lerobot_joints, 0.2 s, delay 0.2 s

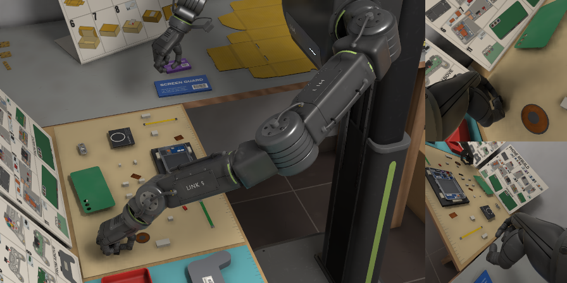R joints 95 86 -123 136 41 -41 48, 389 -268 128, 0 0 -100, 93 36 0, 7, tips 15 25 91, 15 54 91, 6 36 62, -8 34 55, -18 33 50. L joints 71 35 -106 63 67 -24 29, 642 223 2, 0 0 -100, -96 29 0, 2, tips 14 -28 90, 15 -50 91, 5 -36 61, -8 -34 54, -18 -33 49. Torso joints 817. Base. Camera 749 1248 1084, -24 -75 -61, -95 31 0
{"right_j1.pos": 95.3, "right_j2.pos": 86.2, "right_j3.pos": -123.5, "right_j4.pos": 135.6, "right_j5.pos": 40.9, "right_j6.pos": -41.2, "right_j7.pos": 48.3, "right_grip.pos": 9, "right_thumb_x.pos": 14.8, "right_thumb_y.pos": 25.2, "right_thumb_z.pos": 90.7, "right_index_x.pos": 14.9, "right_index_y.pos": 53.8, "right_index_z.pos": 91.5, "right_middle_x.pos": 5.7, "right_middle_y.pos": 36.4, "right_middle_z.pos": 62.1, "right_ring_x.pos": -8.2, "right_ring_y.pos": 33.5, "right_ring_z.pos": 55.5, "right_little_x.pos": -18.2, "right_little_y.pos": 32.6, "right_little_z.pos": 49.7, "left_j1.pos": 70.9, "left_j2.pos": 35.3, "left_j3.pos": -105.7, "left_j4.pos": 62.7, "left_j5.pos": 67.5, "left_j6.pos": -23.9, "left_j7.pos": 29.0, "left_grip.pos": 3, "left_thumb_x.pos": 14.2, "left_thumb_y.pos": -28.1, "left_thumb_z.pos": 90.3, "left_index_x.pos": 15.1, "left_index_y.pos": -49.8, "left_index_z.pos": 91.4, "left_middle_x.pos": 5.2, "left_middle_y.pos": -36.2, "left_middle_z.pos": 61.1, "left_ring_x.pos": -8.3, "left_ring_y.pos": -33.5, "left_ring_z.pos": 54.3, "left_little_x.pos": -18.1, "left_little_y.pos": -32.8, "left_little_z.pos": 49.2, "t1.pos": 817.3, "forward.pos": 0.0, "left.pos": 0.0, "turn_left.pos": 0.0}

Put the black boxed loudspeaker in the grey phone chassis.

{"right_j1.pos": 95.3, "right_j2.pos": 86.2, "right_j3.pos": -123.5, "right_j4.pos": 135.6, "right_j5.pos": 40.9, "right_j6.pos": -41.2, "right_j7.pos": 48.3, "right_grip.pos": 9, "right_thumb_x.pos": 14.8, "right_thumb_y.pos": 25.2, "right_thumb_z.pos": 90.7, "right_index_x.pos": 14.9, "right_index_y.pos": 53.8, "right_index_z.pos": 91.4, "right_middle_x.pos": 5.7, "right_middle_y.pos": 36.4, "right_middle_z.pos": 62.2, "right_ring_x.pos": -8.2, "right_ring_y.pos": 33.4, "right_ring_z.pos": 55.5, "right_little_x.pos": -17.9, "right_little_y.pos": 32.4, "right_little_z.pos": 49.0, "left_j1.pos": 72.2, "left_j2.pos": 36.4, "left_j3.pos": -105.3, "left_j4.pos": 65.0, "left_j5.pos": 67.0, "left_j6.pos": -25.5, "left_j7.pos": 29.7, "left_grip.pos": 0, "left_thumb_x.pos": 15.2, "left_thumb_y.pos": -30.9, "left_thumb_z.pos": 89.6, "left_index_x.pos": 15.2, "left_index_y.pos": -47.4, "left_index_z.pos": 91.0, "left_middle_x.pos": 5.2, "left_middle_y.pos": -36.2, "left_middle_z.pos": 59.1, "left_ring_x.pos": -8.3, "left_ring_y.pos": -34.5, "left_ring_z.pos": 51.8, "left_little_x.pos": -17.7, "left_little_y.pos": -33.8, "left_little_z.pos": 47.0, "t1.pos": 817.3, "forward.pos": 0.0, "left.pos": 0.1, "turn_left.pos": 0.0}
